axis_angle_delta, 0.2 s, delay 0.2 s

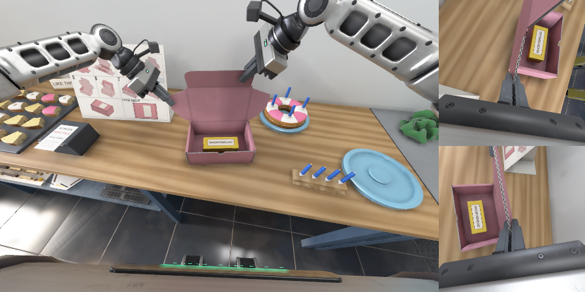R 541 -53 261, 30 52 -80, 92 6 39, 2. L 541 182 172, 3 -57 -82, -100 -7 1, 2. Base. Head 2 52. Camera 115 3 476, 62 2 -79, 3 -100 0

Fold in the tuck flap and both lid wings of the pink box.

right position: -1.1 -0.2 -0.8; rotation: 0.08 -1.00 0.02 17.6; gripper: 0.0
left position: 0.0 0.0 0.0; rotation: -0.14 0.96 0.25 0.6; gripper: 0.0
